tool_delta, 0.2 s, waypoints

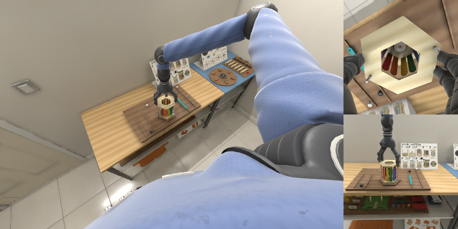R -47 705 609, 1 100 0, -100 0 -10, 126, tips 0 -76 177, 15 73 178, -15 72 178. Base. Head -20 55. Camera 890, 0 82 57, 100 0 0

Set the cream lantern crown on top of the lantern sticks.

R500499505500500500485t500521502i500483502m500481502 B500500500 E501500
